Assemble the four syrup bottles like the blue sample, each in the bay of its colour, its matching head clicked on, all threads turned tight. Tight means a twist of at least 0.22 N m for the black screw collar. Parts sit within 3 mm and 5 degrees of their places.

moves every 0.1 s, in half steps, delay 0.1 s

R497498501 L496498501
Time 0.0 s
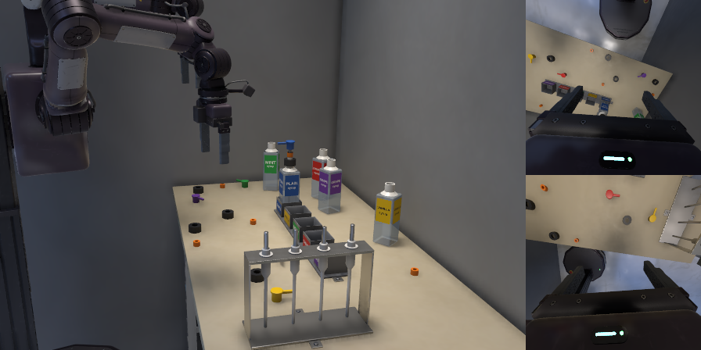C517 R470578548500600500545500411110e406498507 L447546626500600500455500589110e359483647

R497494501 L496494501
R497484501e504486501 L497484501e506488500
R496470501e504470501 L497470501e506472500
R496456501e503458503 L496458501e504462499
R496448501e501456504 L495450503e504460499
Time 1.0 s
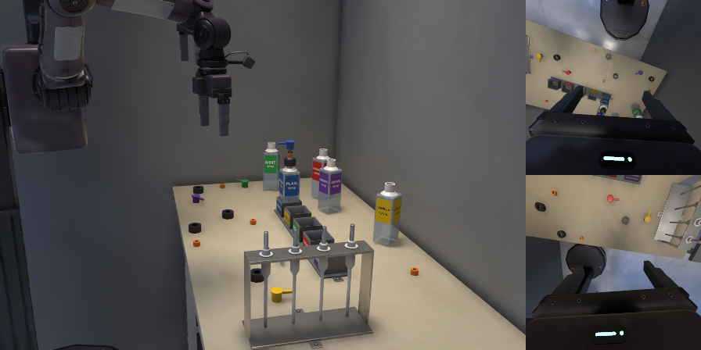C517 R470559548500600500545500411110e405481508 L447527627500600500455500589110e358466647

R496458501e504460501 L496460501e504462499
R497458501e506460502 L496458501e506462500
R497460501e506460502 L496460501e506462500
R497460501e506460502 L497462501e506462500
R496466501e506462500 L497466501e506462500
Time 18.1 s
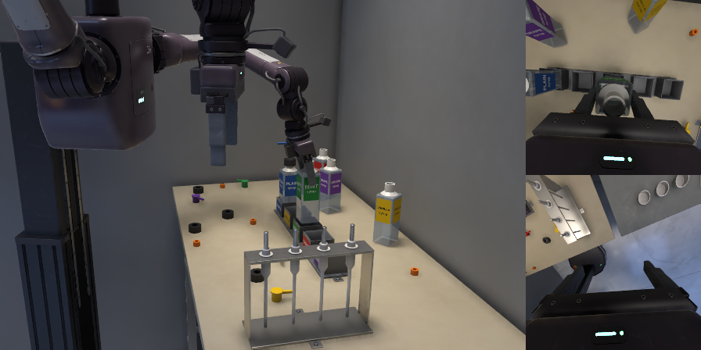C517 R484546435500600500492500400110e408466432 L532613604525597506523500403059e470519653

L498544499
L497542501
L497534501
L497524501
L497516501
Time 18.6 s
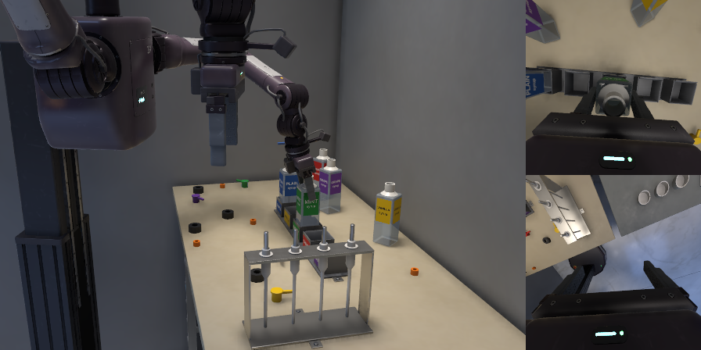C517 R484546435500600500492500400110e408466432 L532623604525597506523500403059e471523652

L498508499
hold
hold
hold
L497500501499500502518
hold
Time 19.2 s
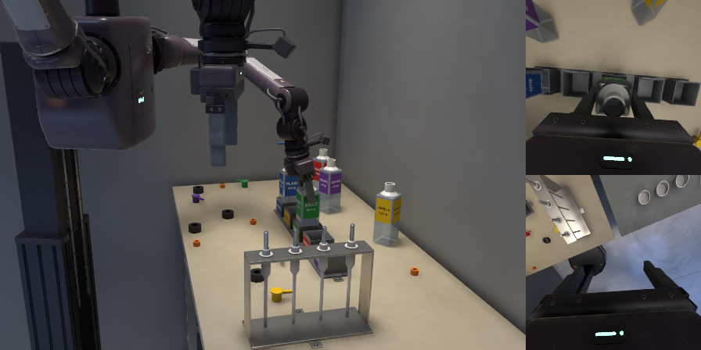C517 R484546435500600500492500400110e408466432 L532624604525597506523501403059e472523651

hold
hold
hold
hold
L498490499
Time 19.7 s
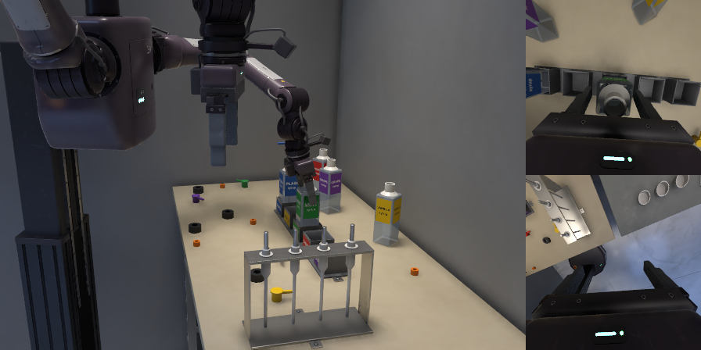C517 R484546435500600500492500400110e408466432 L532624604524597506523500403077e472524651

L498476499
L498454499
L501432503501502498500
L516426501499510496500e492468506
L539436498500522494500
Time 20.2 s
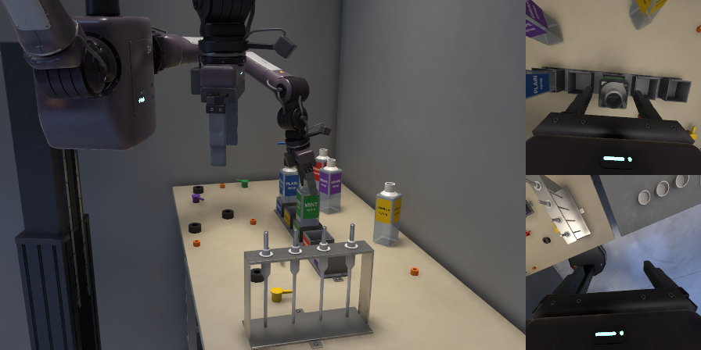C517 R484546435500600500492500400110e408466432 L534611604526596505519500402077e470518653

L558454496502530492500
L573468494501534490500
L580478494499536489500
L577482495499536489500
L575484495499534489500
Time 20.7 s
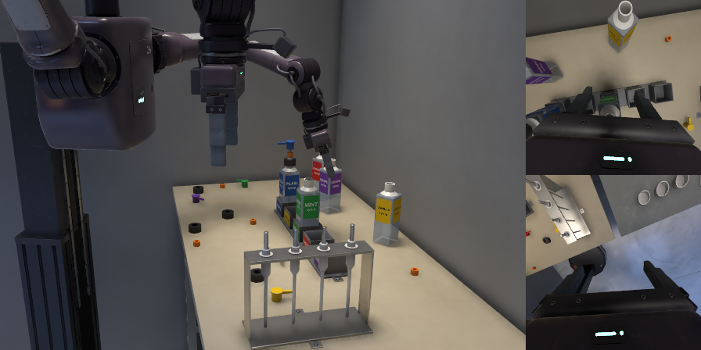C517 R485546435500600500492500400110e408466432 L551603603534594497491500400077e473516650

L577484495499534489500
L578486493497534491500
L578490493497534491500e534498460
L578492493497536491500
L578494492495536490500
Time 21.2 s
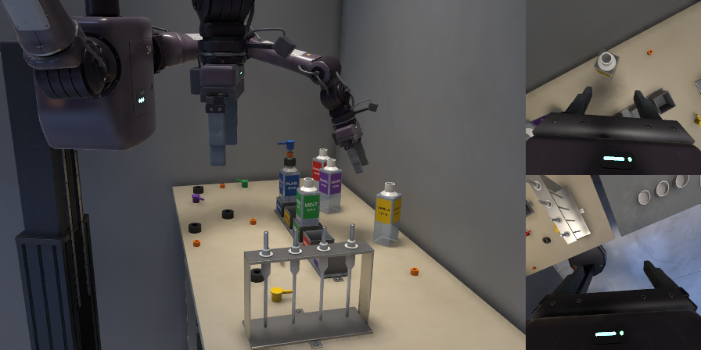C517 R484546435500600500492500400110e408466432 L573600601538591483459500409077e481516640

L571506494495532490500
L563518495495530490500
L545524496496524492500
L521526499499512496500
L504520501499504497500
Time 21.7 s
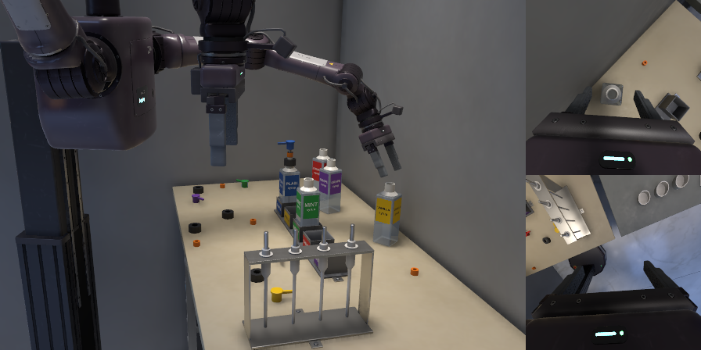C517 R485546435500600500492500400110e408466432 L591604598538587468436500424077e490522625

hold
hold
hold
hold
hold
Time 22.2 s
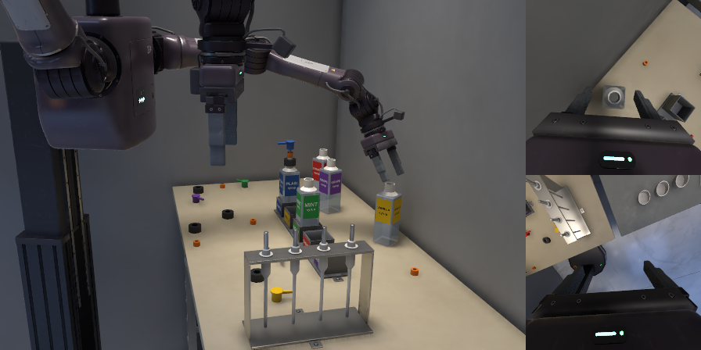C517 R484546435500600500492500400110e408466432 L591606599538587467435500424077e490523625

hold
L494498500
hold
hold
hold
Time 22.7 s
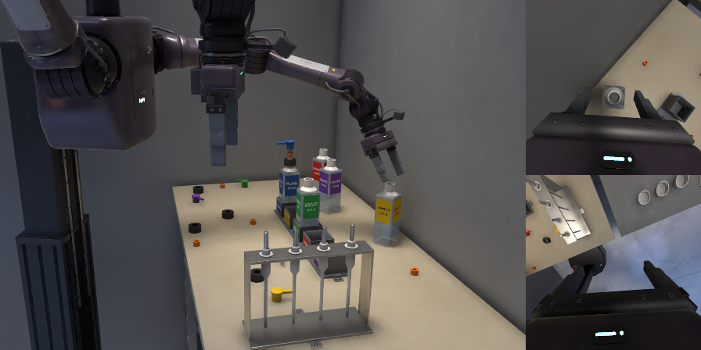C517 R484546435500600500492500400110e408466432 L591606599538587467435500424077e490523626

hold
L494502498
L492504498500498500500
L494506498
L496510501
L496518501
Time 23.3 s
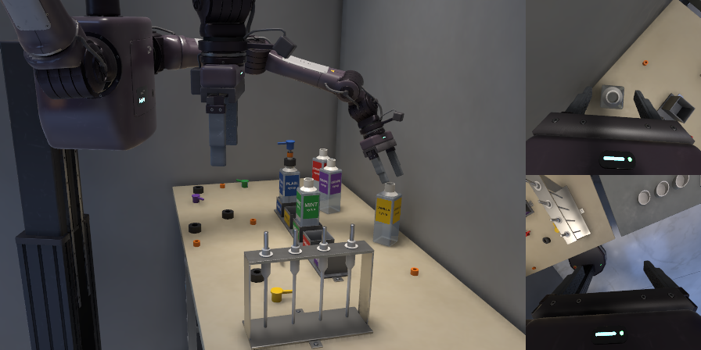C517 R484546435500600500492500400110e408466432 L590608598538587468436500423077e490524626

L496526501
L496534499
L496538501
L496542501
L496540501
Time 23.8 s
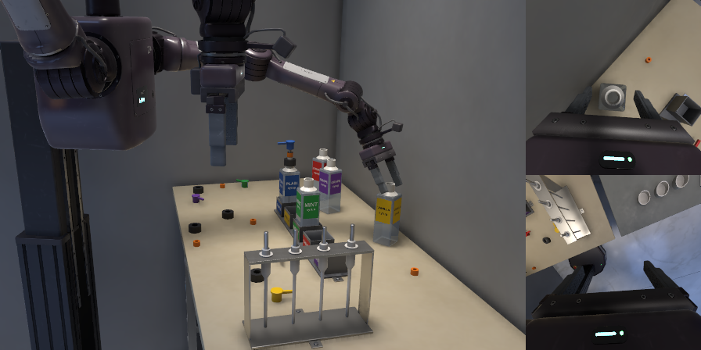C517 R484546435500600500492500400110e408466432 L590616598538587468436500423077e490530622

L496532501
L496524501
L496518501
L496514501
L496506501
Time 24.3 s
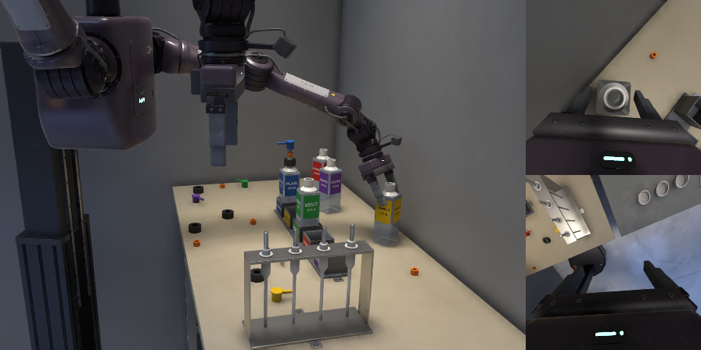C517 R484546435500600500492500400110e408466432 L590625598538587468436500423077e491535618

hold
hold
hold
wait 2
L493496502
hold
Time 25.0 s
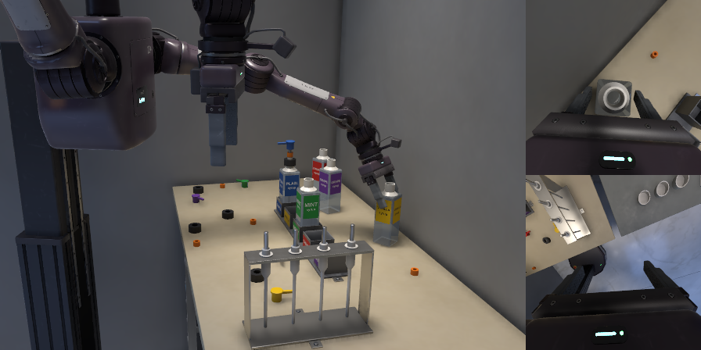C517 R484546435500600500492500400110e408466432 L590625598538587468436500423077e491535619

hold
hold
L496498501500500500478
hold
hold
hold
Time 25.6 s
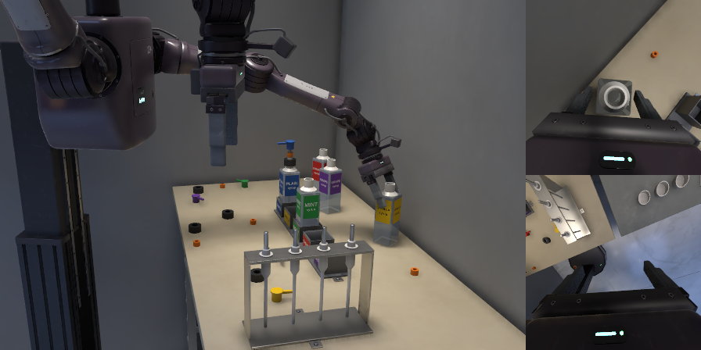C517 R484546435500600500492500400110e408466432 L590625598538587468436500423069e491535619

hold
hold
L496488501
L496474501500500500494
L493450502500496500500
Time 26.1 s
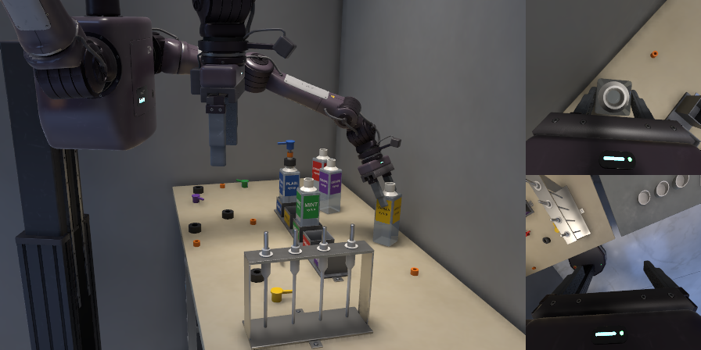C517 R485546435500600500492500400110e408466432 L590623598538587468436500423059e491533620

L486422506500490500500
L472406514500484500500
L455406521500478500500
L441416527500476500500
L431424530499474502500
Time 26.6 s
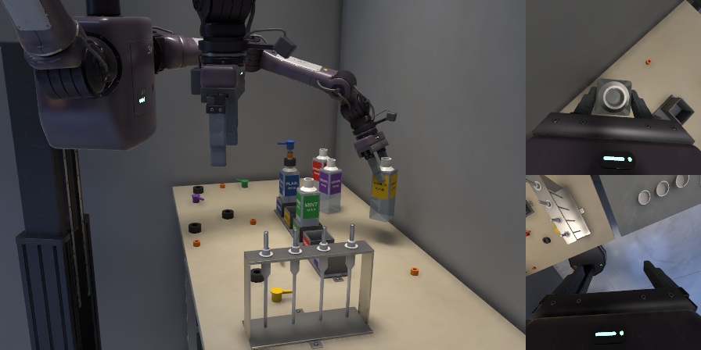C517 R484546435500600500492500400110e408466432 L583602602543587474447501415059e481519641

L426432533497474501500
L422438534498474499500
L417444536499474502500
L416446538499474502500e437482545
L414450538499474502500
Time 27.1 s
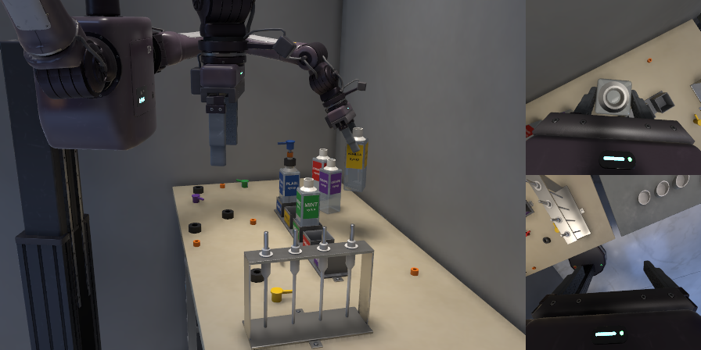C517 R484546435500600500492500400110e408466432 L560583613548586486473500404059e462513659

L410456538499474502500
L407466541500474500500
L404482543500474500500
L412508539499474502500
L426542533501474503500
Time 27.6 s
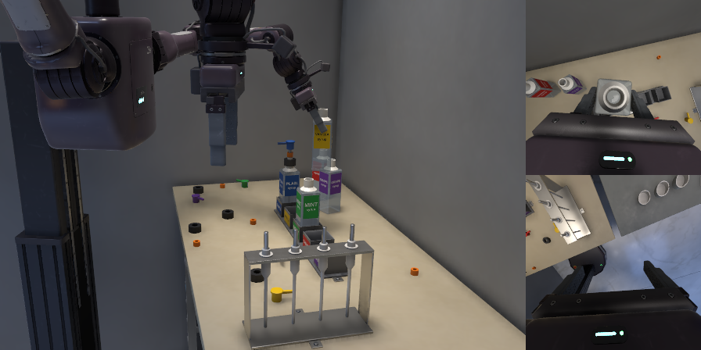C517 R484546435500600500492500400110e409466432 L538576623551586497495500400059e441516669

L446572525501474503500
L465592516499474502500
L480596508499476502500
L490590505500480500500
L493572502500486500500
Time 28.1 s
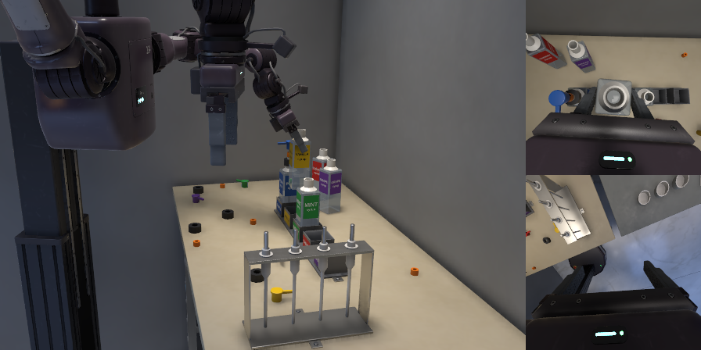C517 R485546435500600500492500400110e409466432 L528600628548587510520500402059e439520669

L496546501
L496522501
L496506501
hold
hold
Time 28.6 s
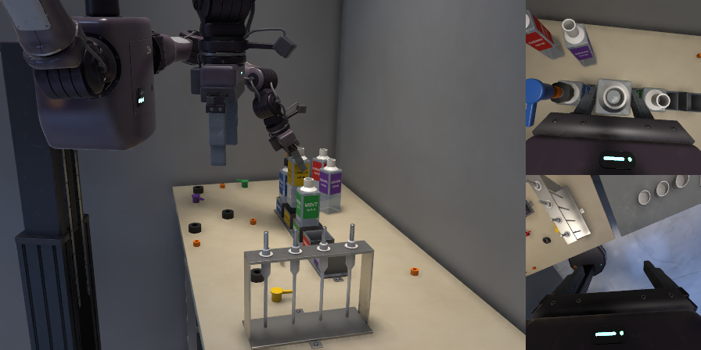C517 R484546435500600500492500400110e409466432 L527607629548587511523500403059e441521669

hold
hold
L498498499
L501498498e510494495
Le510492495
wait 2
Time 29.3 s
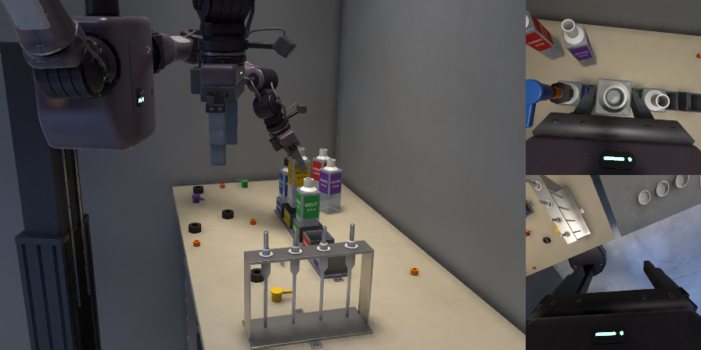C517 R484546435500600500492500400110e409466432 L528607629548587511523500403059e442520669

hold
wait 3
L497506501
L497514501500498500500
L497522501
L498528499
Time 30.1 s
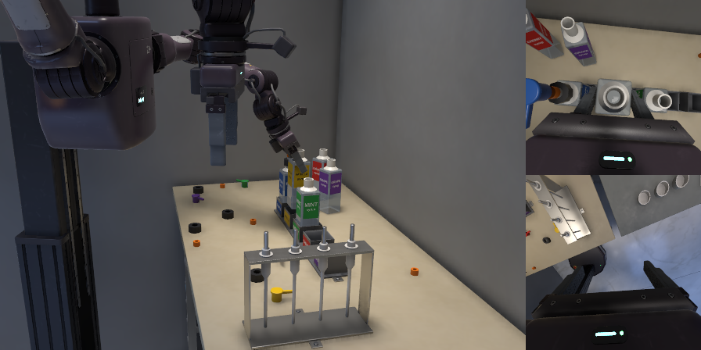C517 R484546435500600500492500400110e409466432 L528609629548587512524500403059e443521668

L498536499
L498544499
L498540499
L498532499
L497524501
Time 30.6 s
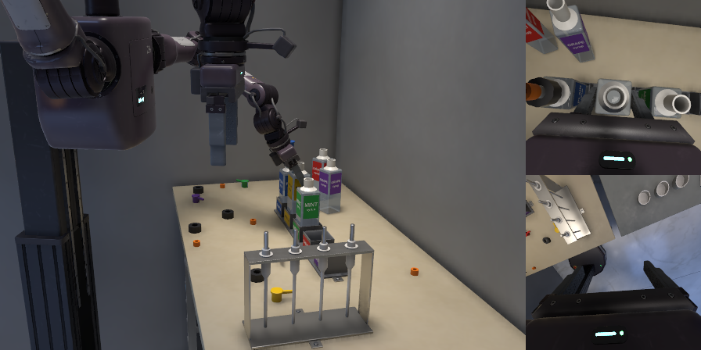C517 R484546435500600500492500400110e409466432 L528620629548587512524500403059e446523667

L496518499
hold
L498500499
hold
hold
L497500501500500500518
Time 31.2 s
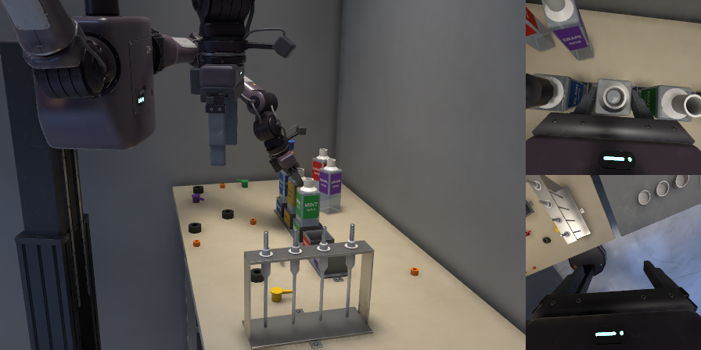C517 R484546435500600500492500400110e409466432 L528623629548587512523500403059e447523667

hold
hold
hold
hold
hold
L498488499
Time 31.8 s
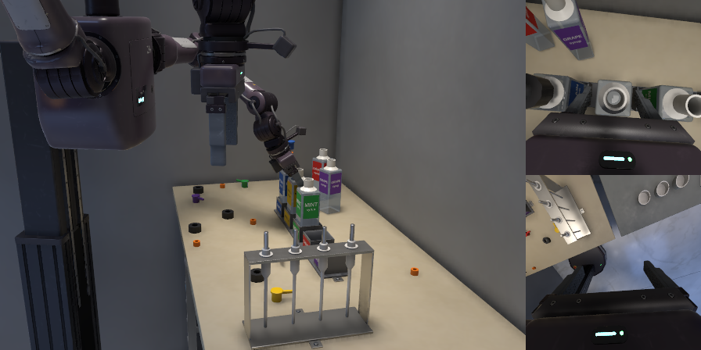C517 R484546435500600500492500400110e409466432 L528624629548587512523500403077e447523667

L498472499
L498450499
L498424499
L499404502500496500500
L501396504500492500500
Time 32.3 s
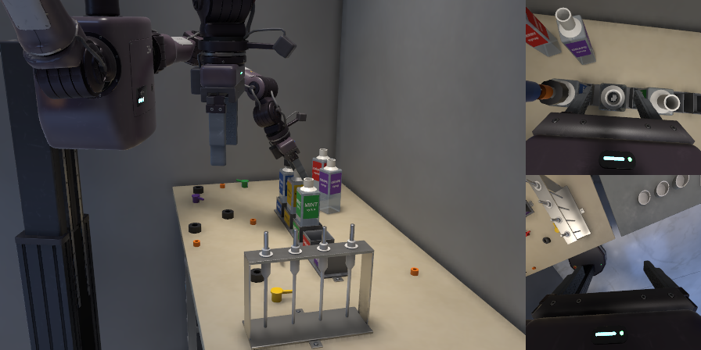C517 R484546435500600500492500400110e409466432 L528607629548587512525500403077e442521669

L503394511500488500500
L505394523500486500500
L512402540500486500500
L520416561500486500500
L529440581500488500500
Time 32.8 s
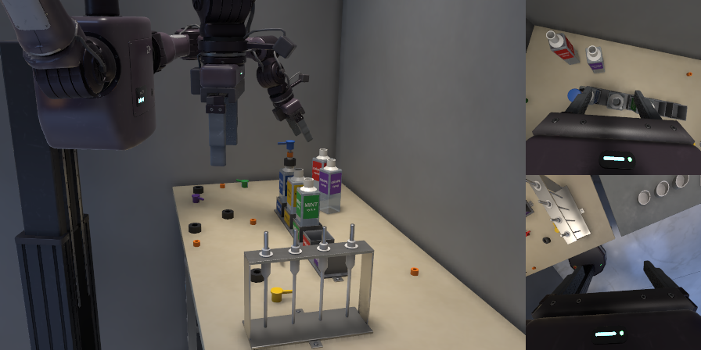C517 R484546435500600500492500400110e409466432 L531581638546587517536500407077e439518669

L533468595502488501500
L535490601502486501500
L535506601500486500500e508494496
L535514601501488498500e512492495
L535520600501488498500
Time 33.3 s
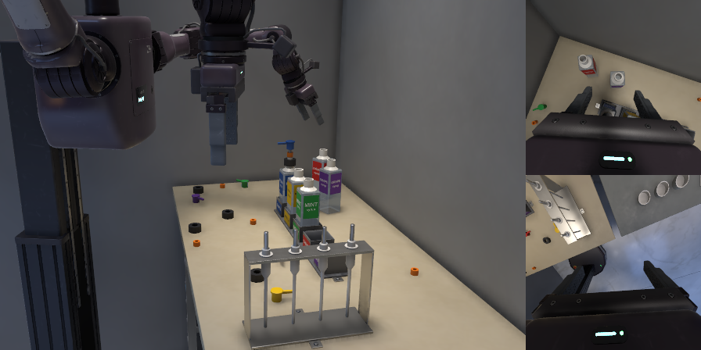C517 R484546435500600500492500400110e409466432 L542579668543587523548500412077e440517669

L534528597501486498500
L534536597503486499500
L533544593503488499500
L530554583501488498500
L523566566501488498500
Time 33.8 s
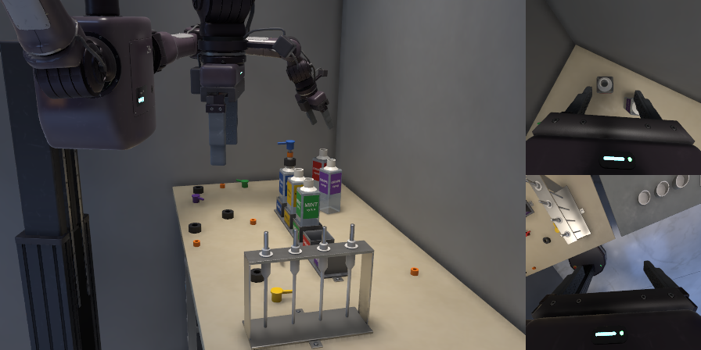C517 R485546435500600500492500400110e409466432 L551590691540587528557500418077e449517666

L515576545503490499500
L507568525503492499500
L501548509
L498528499
L497510497500500500500
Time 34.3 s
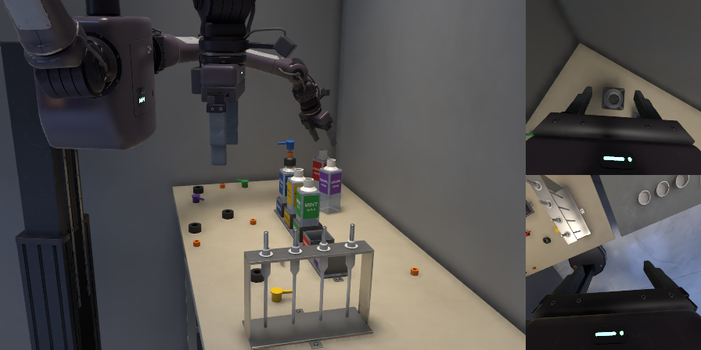C517 R484546435500600500492500400110e408466432 L554606698539587531562500422077e456522663

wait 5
L497496497
hold
hold
hold
L497500495
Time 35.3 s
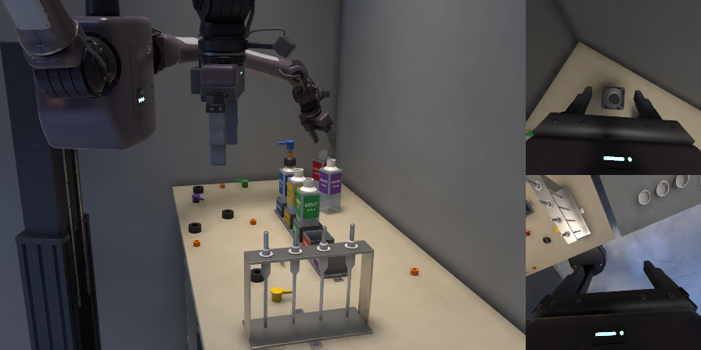C517 R484546435500600500492500400110e408466432 L554606698539587531562500422077e457522662

L496502492500498500500
L496506492
L497510495
L497516497
L497524497e511502493
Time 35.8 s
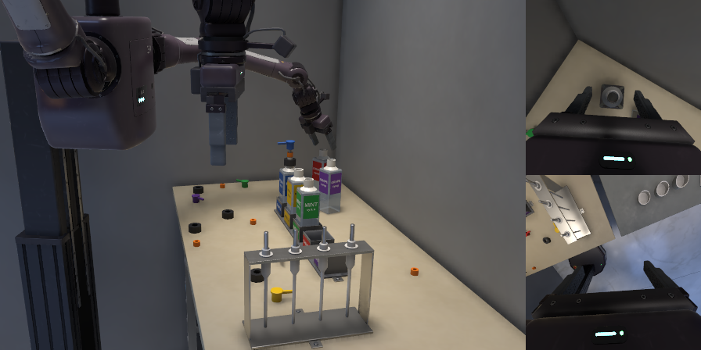C517 R484546435500600500492500400110e408466432 L553609697539587531563500422077e457523662

L499532497
L501536498
L496542499
L496540499
L496532499
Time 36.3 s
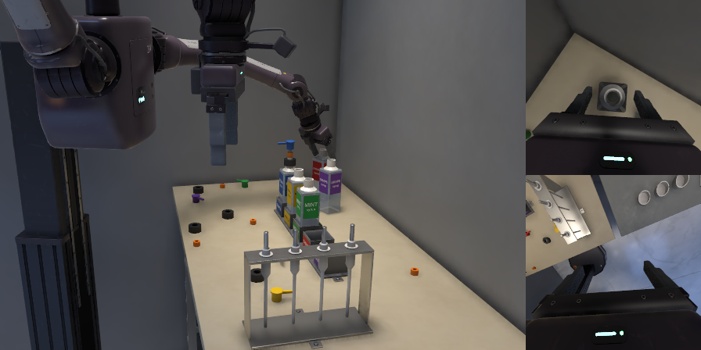C517 R485546435500600500492500400110e409466432 L554620697538587531563500422077e461526660

L496524499
L497518497
L499512497
hold
hold
